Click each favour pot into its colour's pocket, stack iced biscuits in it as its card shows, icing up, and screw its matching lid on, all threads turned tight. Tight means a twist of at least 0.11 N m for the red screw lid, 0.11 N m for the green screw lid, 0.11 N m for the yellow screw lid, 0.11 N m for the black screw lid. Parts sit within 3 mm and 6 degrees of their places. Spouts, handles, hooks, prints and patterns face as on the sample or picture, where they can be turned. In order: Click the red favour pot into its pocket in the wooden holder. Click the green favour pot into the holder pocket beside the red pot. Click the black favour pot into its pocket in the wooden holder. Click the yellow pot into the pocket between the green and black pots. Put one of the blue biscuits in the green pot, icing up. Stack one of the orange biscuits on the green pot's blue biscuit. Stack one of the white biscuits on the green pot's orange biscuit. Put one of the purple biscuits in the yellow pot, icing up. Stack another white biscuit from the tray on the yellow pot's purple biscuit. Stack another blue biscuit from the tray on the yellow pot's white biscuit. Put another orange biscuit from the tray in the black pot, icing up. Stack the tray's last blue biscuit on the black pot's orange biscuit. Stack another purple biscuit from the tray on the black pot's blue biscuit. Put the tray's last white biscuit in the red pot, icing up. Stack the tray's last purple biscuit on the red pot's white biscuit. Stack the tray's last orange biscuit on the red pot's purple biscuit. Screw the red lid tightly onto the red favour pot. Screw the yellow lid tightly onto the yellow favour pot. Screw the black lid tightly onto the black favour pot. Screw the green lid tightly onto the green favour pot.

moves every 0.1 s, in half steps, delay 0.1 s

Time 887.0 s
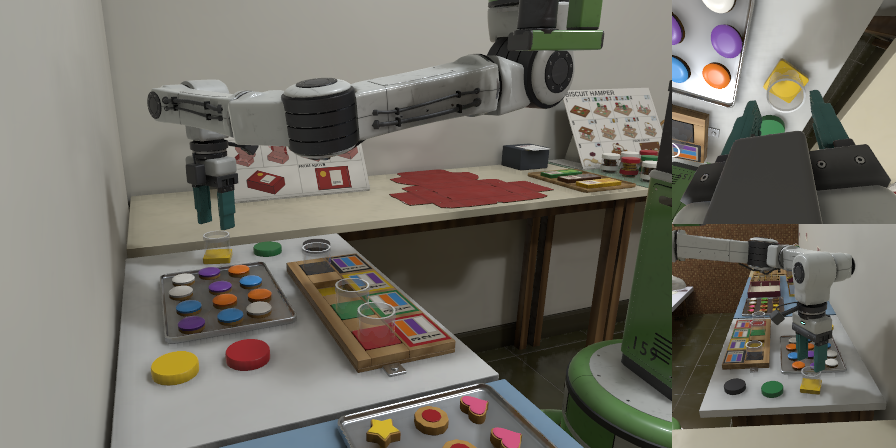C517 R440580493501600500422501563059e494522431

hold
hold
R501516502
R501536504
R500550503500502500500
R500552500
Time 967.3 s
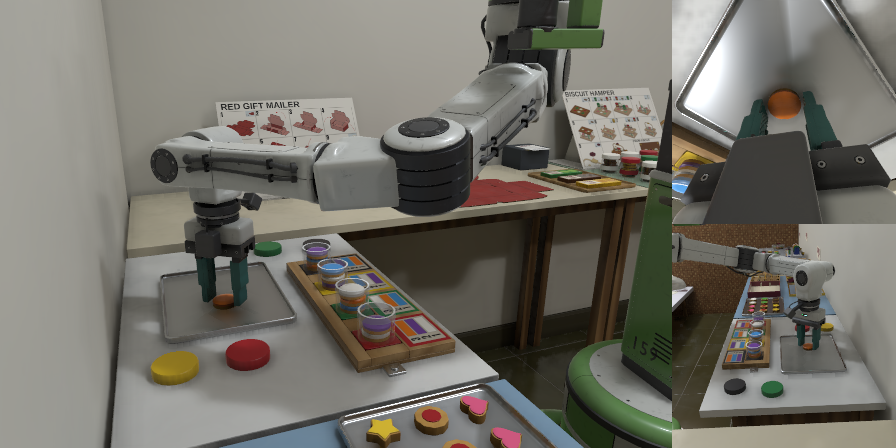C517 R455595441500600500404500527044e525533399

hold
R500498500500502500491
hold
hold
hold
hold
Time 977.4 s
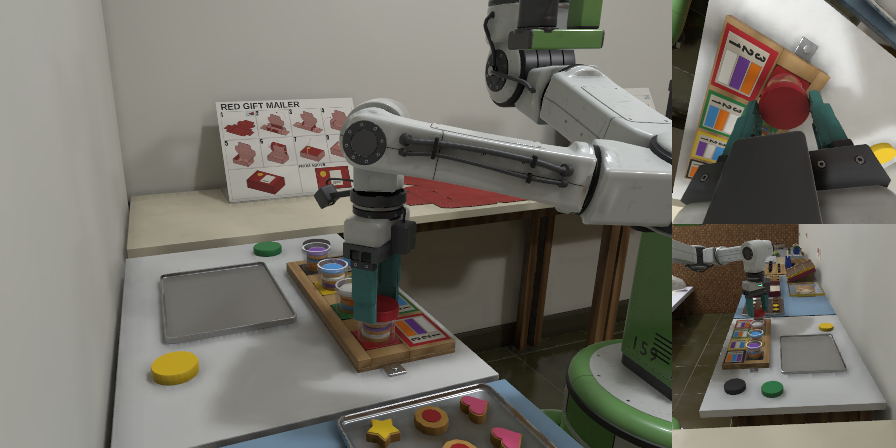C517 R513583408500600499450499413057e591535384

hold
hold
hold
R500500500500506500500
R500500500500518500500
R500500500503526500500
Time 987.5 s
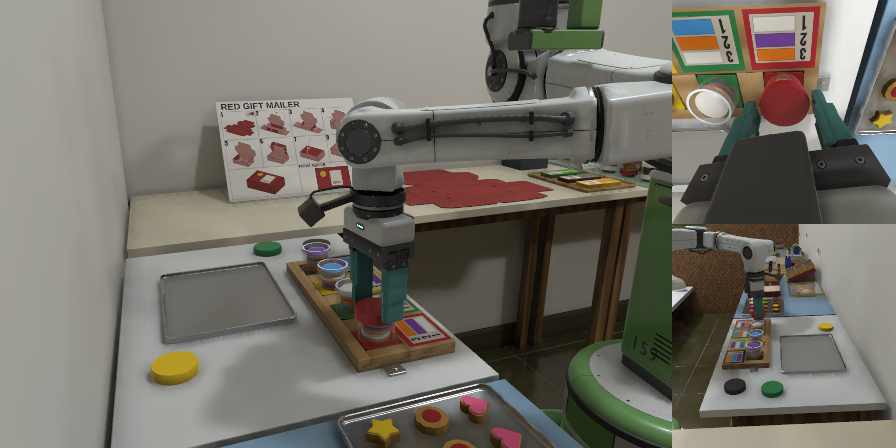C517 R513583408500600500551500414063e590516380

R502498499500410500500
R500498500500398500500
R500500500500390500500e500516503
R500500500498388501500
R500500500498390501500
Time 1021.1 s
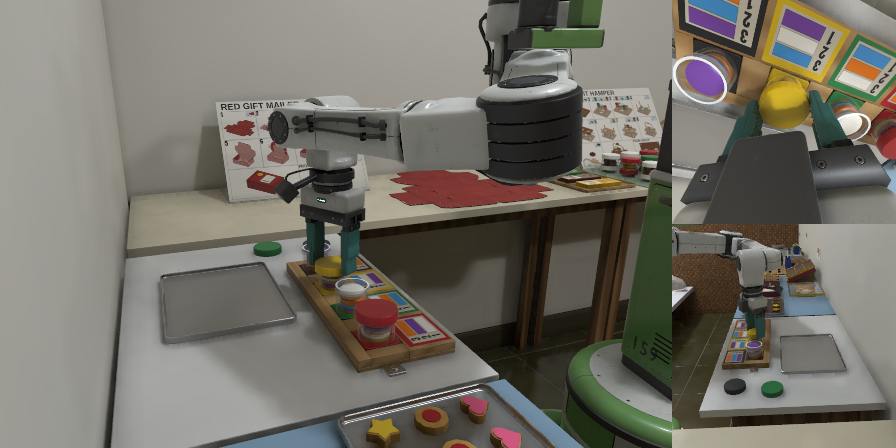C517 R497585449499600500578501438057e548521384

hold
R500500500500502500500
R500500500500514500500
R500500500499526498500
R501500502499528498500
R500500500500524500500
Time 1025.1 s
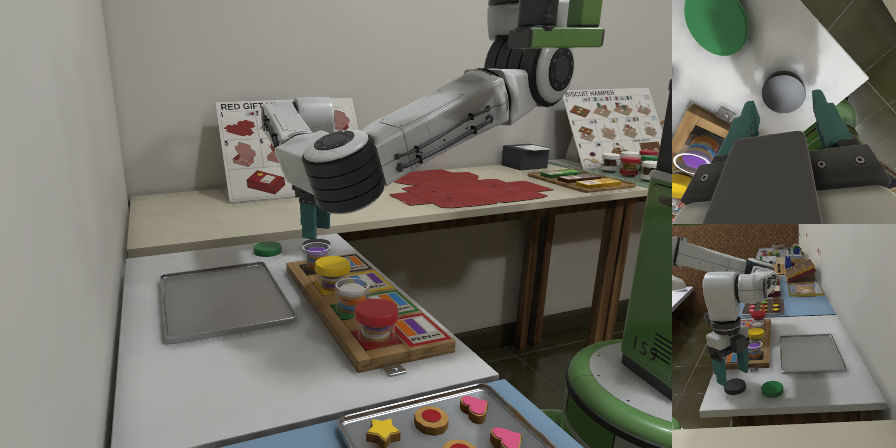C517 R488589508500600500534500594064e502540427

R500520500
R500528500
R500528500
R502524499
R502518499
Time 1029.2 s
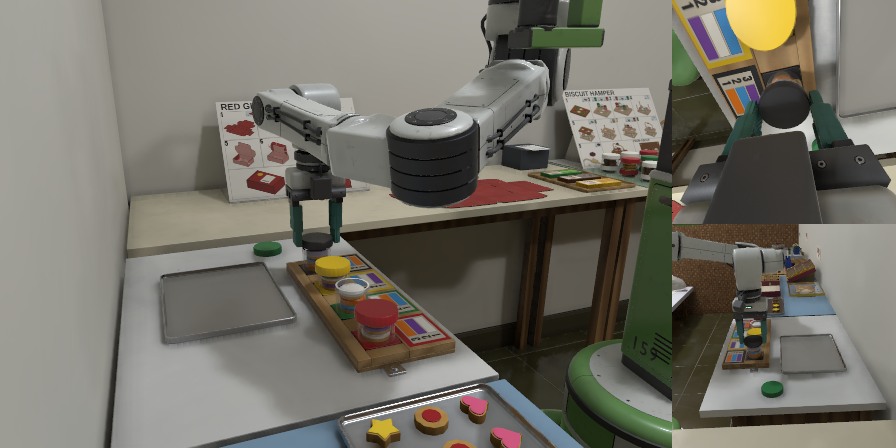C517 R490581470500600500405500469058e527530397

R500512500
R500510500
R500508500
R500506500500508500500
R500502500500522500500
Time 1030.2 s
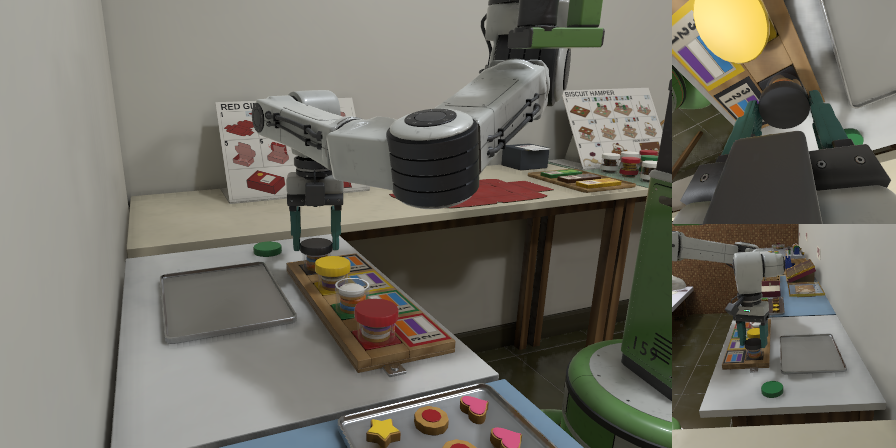C517 R490584470500600500400500498058e527530397

hold
hold
R500500500500502500500
R500500500499508498500
R500500500497516500500
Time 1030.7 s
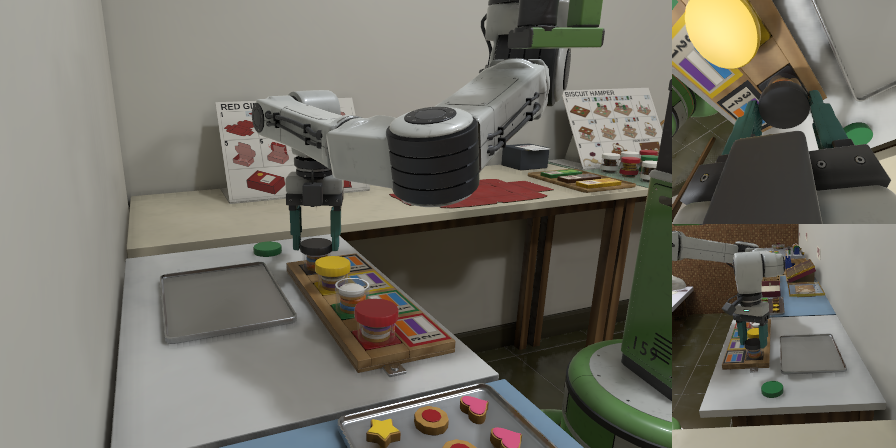C517 R490584470500600500400500507058e527530396

R500498500498516501500
R500498500500514500500
hold
hold
hold
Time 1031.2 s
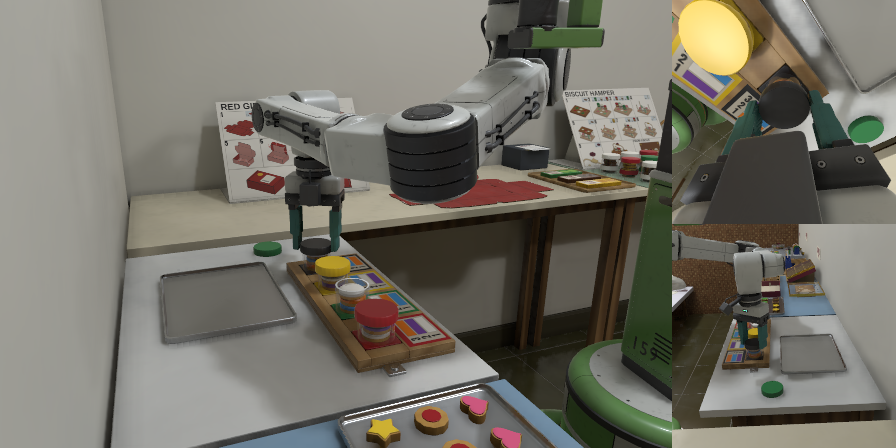C517 R490584470500600499402500519058e526529397

R500498500500504500500
R500498500500512500500
R500498500501516502500
R500498500502516499500
R498498501502512499500
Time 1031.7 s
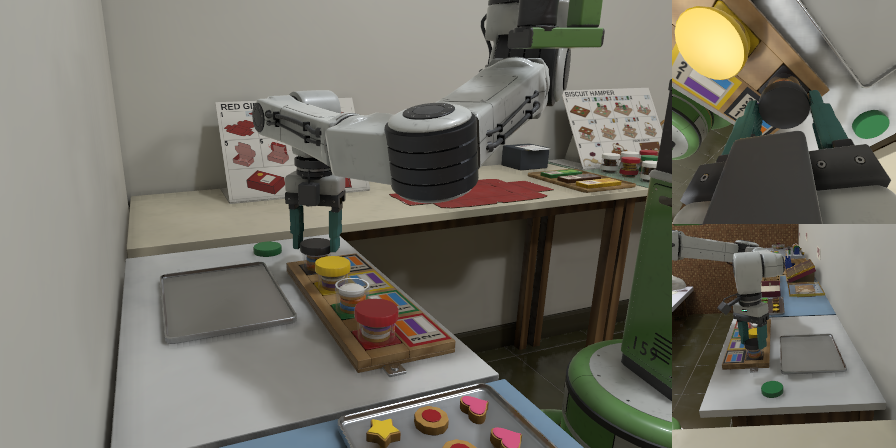C517 R490584470500600500404500527058e527529396

hold
hold
R500498500500500500505
hold
hold
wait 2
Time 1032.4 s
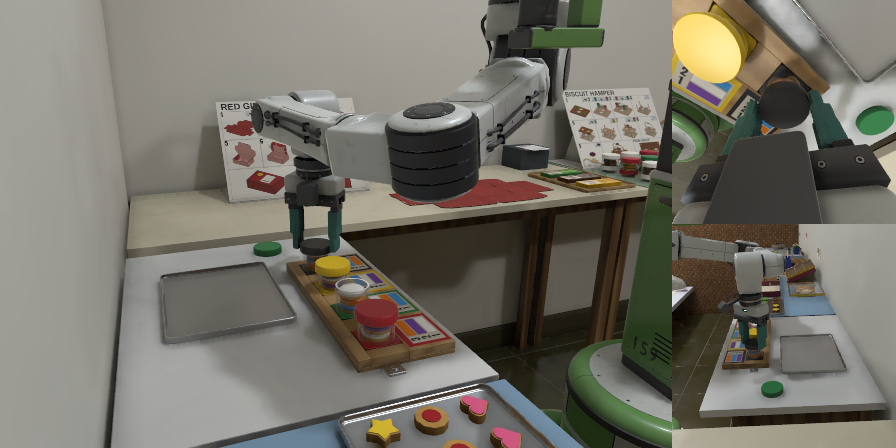C517 R490584470500600500405500531059e527529396

hold
R501500502500498500500
R500500500498484501500
R500500500498468501500
R500500500500454500500
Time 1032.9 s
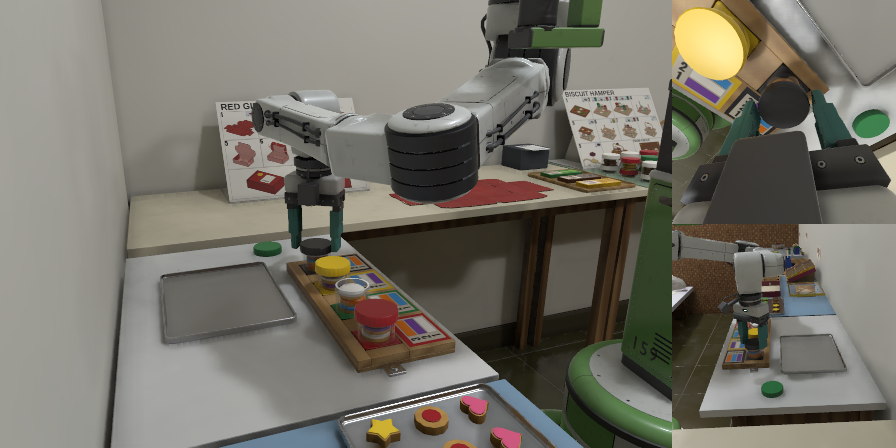C517 R490583470500600500403500523063e526529396

R500500500500446500500e501512502
R500500500500450500500
R501500502500464500500
R500500500500480500500
hold
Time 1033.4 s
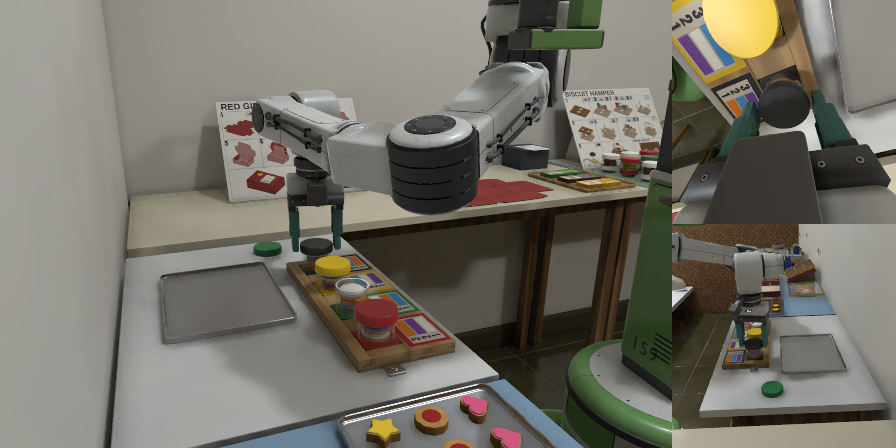C517 R490584470500600500401500483063e527532397

hold
hold
R501498502500500500493
hold
R500500500
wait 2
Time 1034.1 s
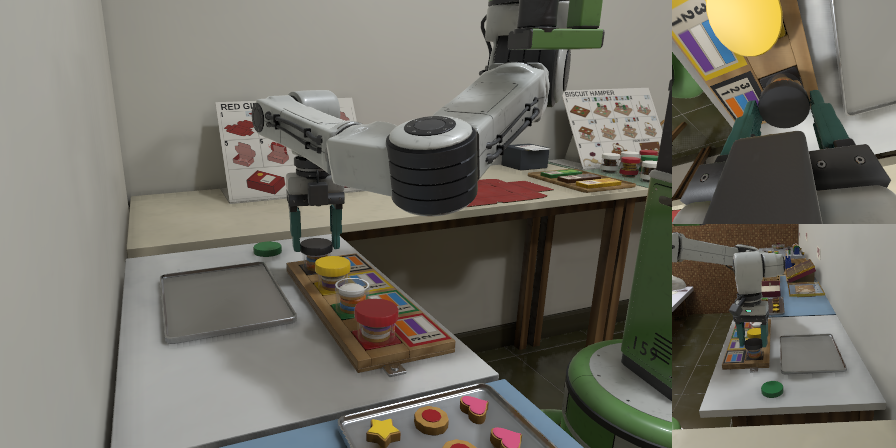C517 R490584470500600500402500482058e527532397

hold
R500500500500510500500
R500500500500524500500
R500500500500544500500
R500500500500566500500
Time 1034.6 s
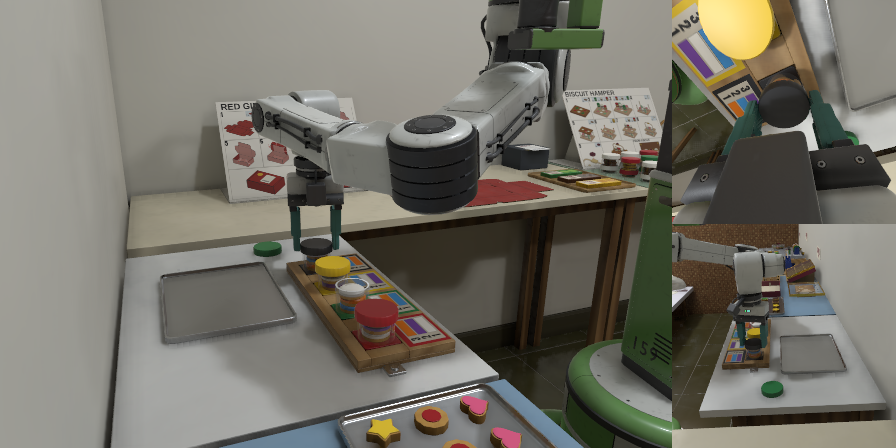C517 R490584470500600500400500494058e527532397

R500500500500580500500
R500500500500584500500
R500498500500586500500
R500498500500586500500
R500498500500586500500
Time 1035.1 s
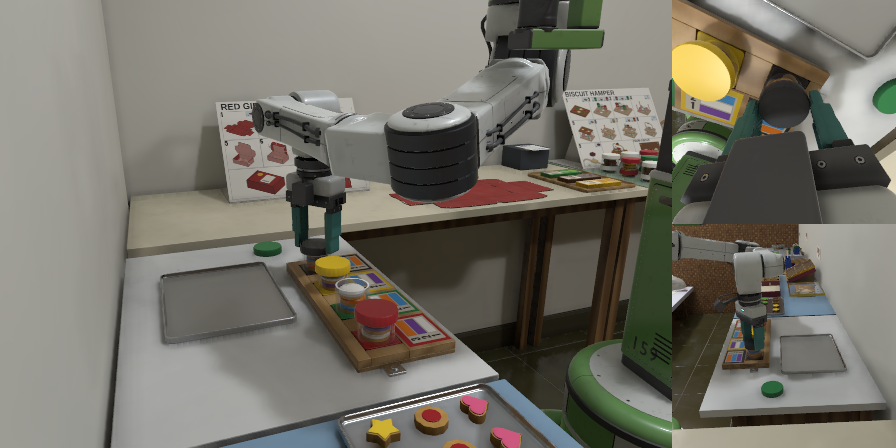C517 R490584470500600500422500563058e526529396

R498498501500584500500
R498498501500584500500
R500498500500586500500
R500498500500586500500
R501498502502584499500
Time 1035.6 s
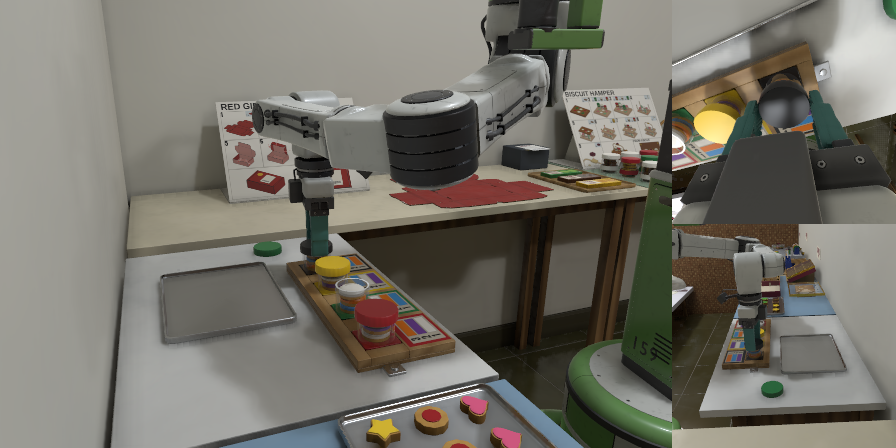C517 R490584470500600500490500600058e526525396

R500498503502584499500
R500498503500586500500
R501498502501586502500
R501498502502586499500
R501498502500586500500
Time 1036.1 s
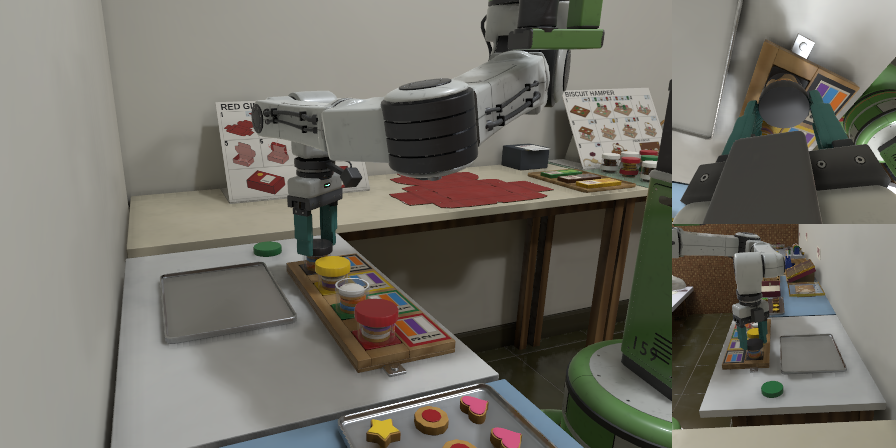C517 R490584470501600500563500577058e525522395

R501498502500586500500
R501498502502586499500
R501498502500584500500
R503498500500584500500
R503498500500586500500
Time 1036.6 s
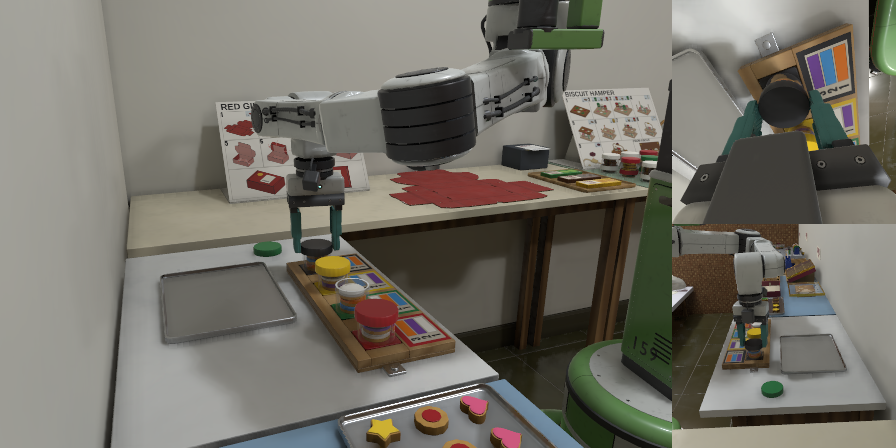C517 R490584470500600499600500510058e525519396

R503498500502586499500
R502498499502586499500
R499500498500586500497
R500500500498584501500
R500500500500584500500
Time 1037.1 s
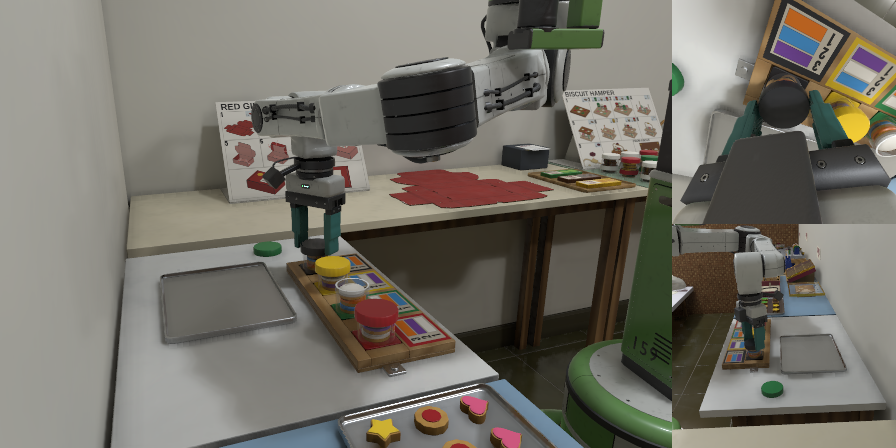C517 R490584470500600500577500436058e525516395

R500500500499586498500e498504501
R502500499500586500500
R502500499500584500500e503508500
R500500500500584500500
R500500500500572500500
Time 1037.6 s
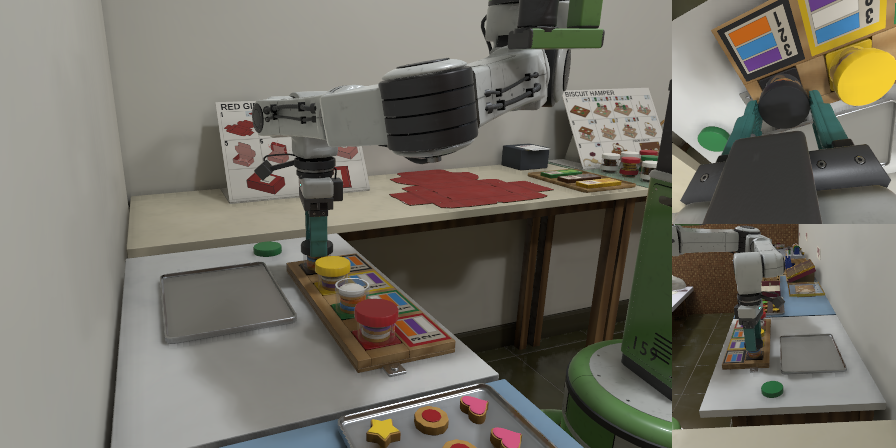C517 R490584470499600500509500400058e525517395

R500500500500556500500
R500500500500540500500
R500498500500528500500e501510502
R500498500500516500500
hold
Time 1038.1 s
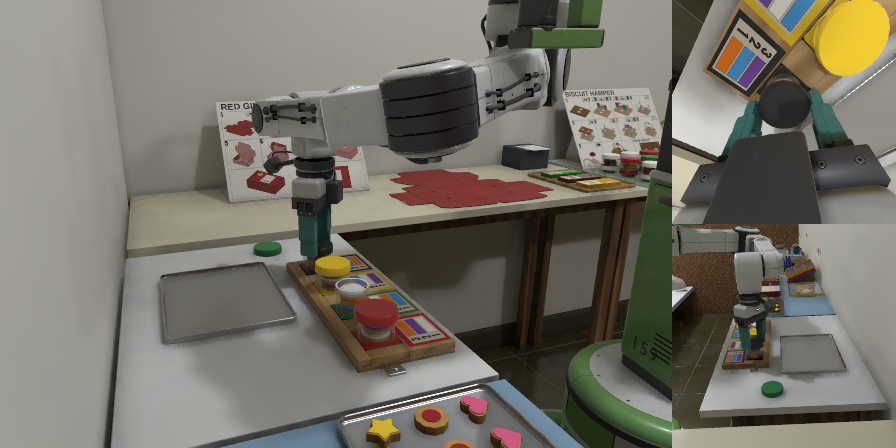C517 R490584470500600501467501405058e525517395

hold
hold
R500500500499506498500
R502500499497514500500
R502500499497516500500
R500498500500516500500
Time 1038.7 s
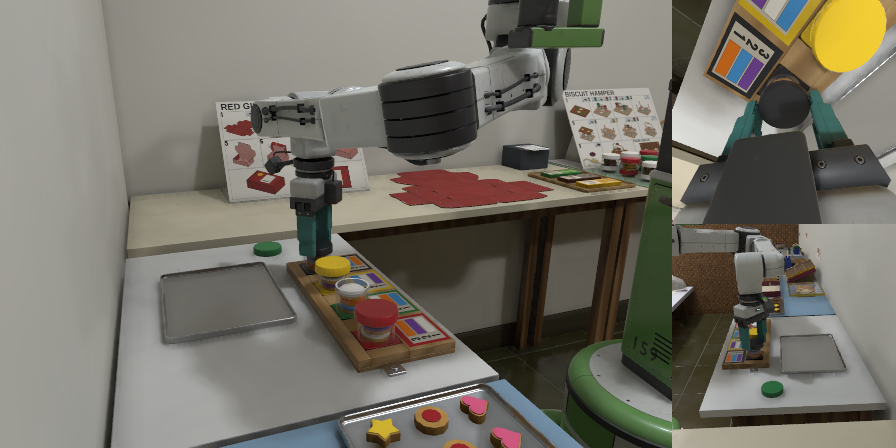C517 R490584470500600500462500408058e525517395

R500498500500510500500
hold
hold
R500500500500502500500
R500500500499510498500
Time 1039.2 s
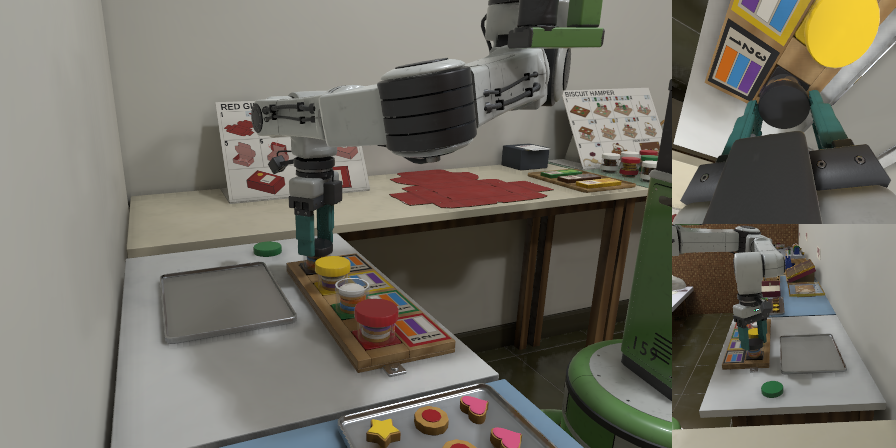C517 R490584470500600500455500411058e525517395

R500500500499516498500
R500498500498516501500
R502498499500512500500
R502500499500506500500
R500500500
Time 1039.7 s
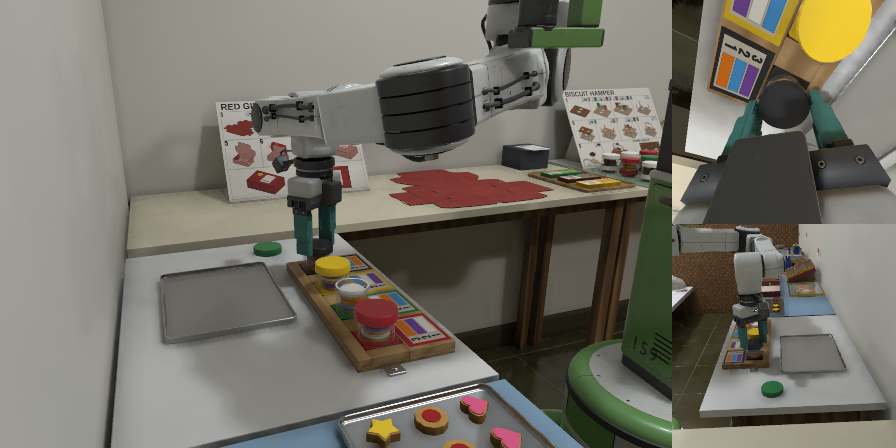C517 R490584470500600500445500416058e524516396

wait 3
R500498500500500500505
hold
hold
R500500500
hold
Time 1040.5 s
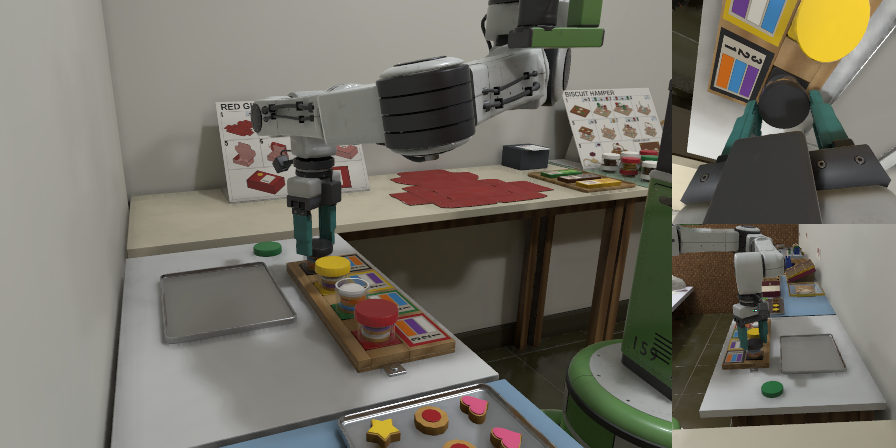C517 R490584470500600500445500417062e524516396

hold
R500500500500494500500
R500500500500480500500
R500498500500460500500
R500498500500436500500
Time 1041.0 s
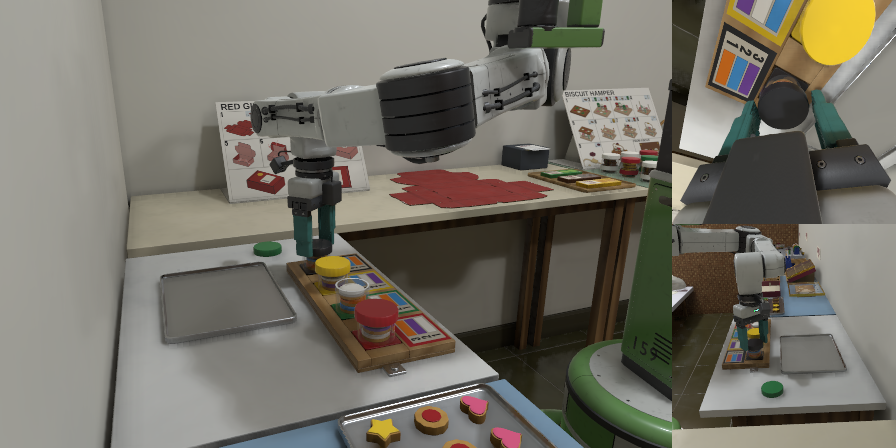C517 R490584470500600500454500411063e524517396

R500500500500416500500
R503500500500402500500e503514500
R500500500498392501500
R500498500498390501500
R500500500500390500500
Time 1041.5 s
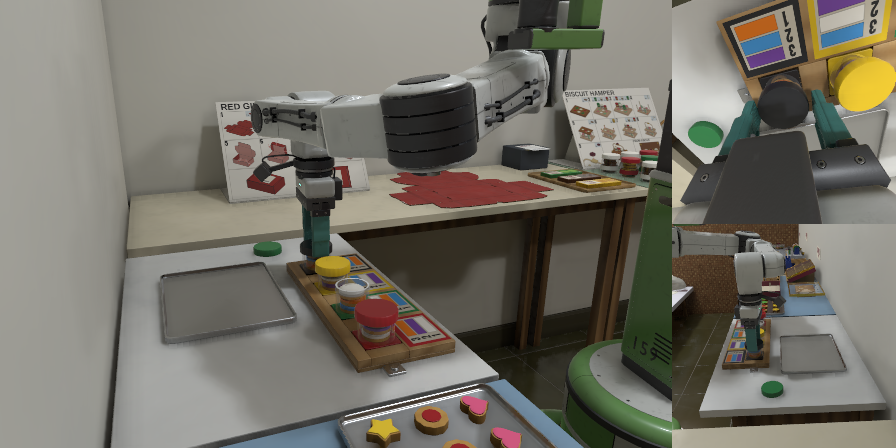C517 R490584470500600500536500407063e525521396

R503500500500388500500e506522501
R500500500500388500500
R500498500500390500500
R500500500500390500500
R500500500500390500500e505524504
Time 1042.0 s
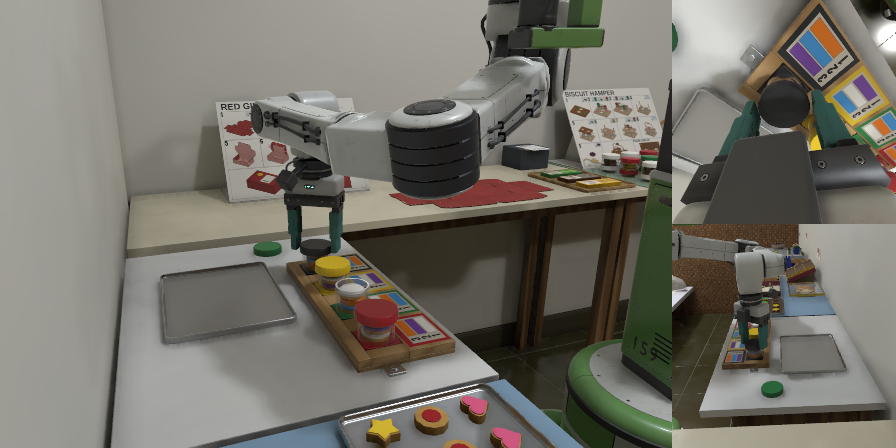C517 R490584470500600500598500482063e527528396

R500500500500388500500
R500500500500388500500
R501500502500390500500e502520506
R501498502500390500500e497492500
R500498500500390500500
